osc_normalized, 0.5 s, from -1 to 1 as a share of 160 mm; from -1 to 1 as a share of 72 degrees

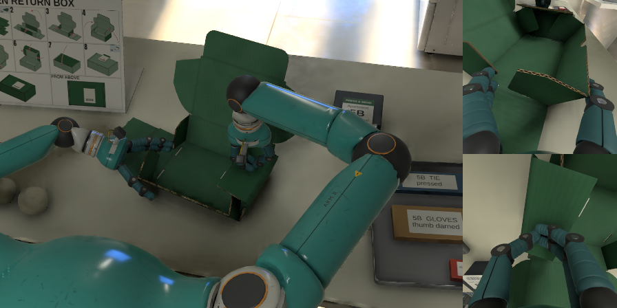R 545 -115 102, 11 0 -99, -5 100 -1, 0, tips 0 -8 145, 12 1 144, -12 2 145. L 530 113 40, 6 -91 -42, -100 -7 1, 126, tips 0 79 144, 12 -78 144, -12 -78 145. Base. Camera -245 -333 1061, 63 21 -75, 25 -97 -6

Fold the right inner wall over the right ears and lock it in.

[0.001, -0.003, 0.023, 0.000, 0.000, 0.000, 1.00, 0.000, 0.157, -0.102, 0.000, -0.127, -0.074, 0.000, -0.126, -0.074, -0.003, 0.045, 0.015, 0.000, 0.000, 0.000, -1.00, 0.000, 0.000, 0.000, 0.000, 0.000, 0.000, 0.000, 0.000, 0.000, 0.000, 0.000, 0.000]
